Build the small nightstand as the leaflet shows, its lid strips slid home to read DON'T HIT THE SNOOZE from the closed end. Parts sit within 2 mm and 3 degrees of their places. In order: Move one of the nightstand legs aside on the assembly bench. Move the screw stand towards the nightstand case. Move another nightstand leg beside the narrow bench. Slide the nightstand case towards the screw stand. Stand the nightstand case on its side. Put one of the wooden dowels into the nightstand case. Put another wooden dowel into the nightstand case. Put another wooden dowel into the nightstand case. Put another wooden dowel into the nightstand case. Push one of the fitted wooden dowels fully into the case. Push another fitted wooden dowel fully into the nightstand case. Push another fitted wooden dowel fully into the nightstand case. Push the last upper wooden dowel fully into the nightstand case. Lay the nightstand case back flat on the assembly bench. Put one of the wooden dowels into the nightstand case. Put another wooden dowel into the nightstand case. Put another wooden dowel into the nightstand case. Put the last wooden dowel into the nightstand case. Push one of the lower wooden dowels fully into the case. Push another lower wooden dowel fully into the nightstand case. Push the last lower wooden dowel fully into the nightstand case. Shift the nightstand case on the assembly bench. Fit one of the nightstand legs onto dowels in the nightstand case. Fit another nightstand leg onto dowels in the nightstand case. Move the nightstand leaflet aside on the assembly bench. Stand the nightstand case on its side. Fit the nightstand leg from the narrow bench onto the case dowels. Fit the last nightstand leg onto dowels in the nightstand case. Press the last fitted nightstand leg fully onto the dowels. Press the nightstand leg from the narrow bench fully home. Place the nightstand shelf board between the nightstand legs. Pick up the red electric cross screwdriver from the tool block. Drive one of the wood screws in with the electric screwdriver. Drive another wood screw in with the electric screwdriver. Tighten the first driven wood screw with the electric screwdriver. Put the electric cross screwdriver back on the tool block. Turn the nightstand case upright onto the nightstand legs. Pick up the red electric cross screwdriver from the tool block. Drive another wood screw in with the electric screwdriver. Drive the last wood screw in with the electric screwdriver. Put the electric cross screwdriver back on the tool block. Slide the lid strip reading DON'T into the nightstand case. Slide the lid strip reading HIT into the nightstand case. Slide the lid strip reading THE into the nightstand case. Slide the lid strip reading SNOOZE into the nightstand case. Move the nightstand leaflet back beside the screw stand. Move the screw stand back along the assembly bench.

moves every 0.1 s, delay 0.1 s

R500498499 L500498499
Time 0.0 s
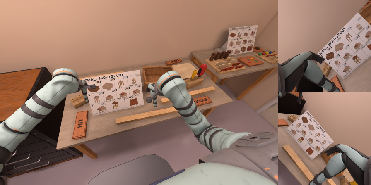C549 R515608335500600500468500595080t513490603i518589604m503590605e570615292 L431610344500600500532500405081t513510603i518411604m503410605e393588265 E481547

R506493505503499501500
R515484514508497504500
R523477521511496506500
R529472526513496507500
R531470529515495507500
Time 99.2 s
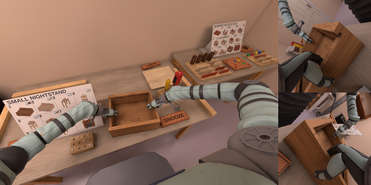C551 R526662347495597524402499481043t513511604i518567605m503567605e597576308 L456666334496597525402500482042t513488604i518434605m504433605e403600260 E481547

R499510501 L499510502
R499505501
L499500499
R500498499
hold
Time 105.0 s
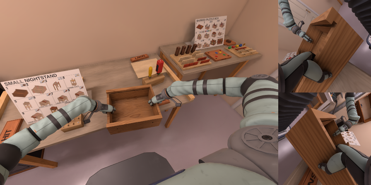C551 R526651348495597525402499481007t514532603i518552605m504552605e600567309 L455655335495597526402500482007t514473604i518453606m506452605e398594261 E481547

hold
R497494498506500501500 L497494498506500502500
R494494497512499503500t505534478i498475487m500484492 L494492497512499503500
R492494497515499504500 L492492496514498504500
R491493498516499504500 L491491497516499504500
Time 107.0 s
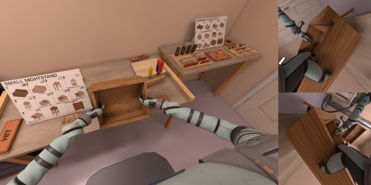C551 R509638355471526592404497471007t514531604i518551604m503551605e600605279 L439639339473525593404497473007t516473604i519453606m506453605e398614227 E481547

R491500502516499505500 L491499499516498504500
R491502502516500505500 L492502499516498504500
R491504502516500505500 L491505500516498504500
R491508502517499505500 L491509500517498504500
R491512503516499505500 L491512500516498504500
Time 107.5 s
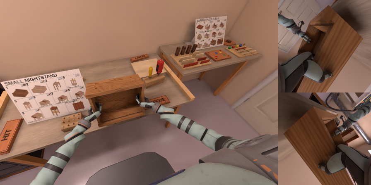C551 R503640357468495595405498468007t514531603i518551604m503552605e588616273 L434641340470494595405498470007t516473604i519453606m506452605e409621222 E481547

R492512503514499504500 L492512500514498504500
R493510501511500503500 L494510500511498503500
R496504500506500502500 L497504499507499501500
hold
hold
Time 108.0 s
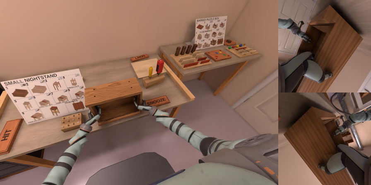C551 R500646358468475591406500467007t514531603i518551604m503551605e576621273 L431646340469474592405500468007t516473604i519453606m506453605e419623225 E481547

Rt503535478 L500496499
hold
hold
hold
hold
hold
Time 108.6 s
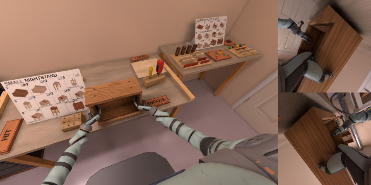C551 R500646359468475591406499467007t514531603i518551604m503551605e576621274 L431646340469474592405500468007t516473604i519453606m506453605e419623226 E481547

R500502499502500502500 L501501498502499501500
R501508499503499503500 L501505497503499502500
R501508499 L501505498t504461476i496528484m498515493
R500504499 L501503499
R500500499 Lm499514493
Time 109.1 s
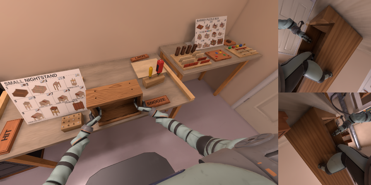C551 R500650359468472590406498466007t514531603i518551604m503552605e572621275 L431650340469472591406498467007t516473604i519453606m504453605e420624227 E481547

Lm500511495
Lm502509496
Lm503507497
R500496499 L500496499500500500500m502509496
Lt504461476m501511494
